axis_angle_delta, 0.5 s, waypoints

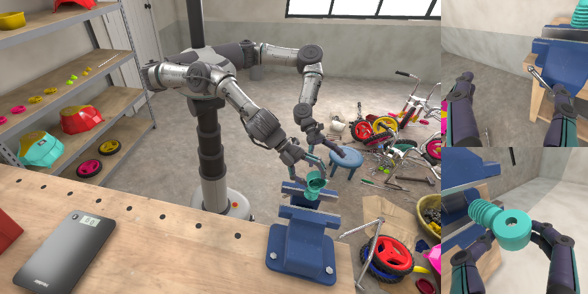R 579 6 211, 74 36 -56, 36 50 79, 35, tips 0 -26 96, 8 21 97, -8 20 97. L 502 160 129, 91 -23 -35, -30 -94 -18, 83, tips 0 50 96, 8 -49 97, -8 -49 97. Camera 791 -338 622, -67 34 -66, 48 88 -4

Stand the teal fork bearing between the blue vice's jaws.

right position: -0.1 0.0 -6.7; rotation: -0.28 0.91 -0.30 1.7; gripper: 2.0; thumb: 0.0 0.9 -0.2; index: 0.0 -0.6 -0.1; middle: 0.0 -0.6 -0.1
left position: 0.0 0.0 0.0
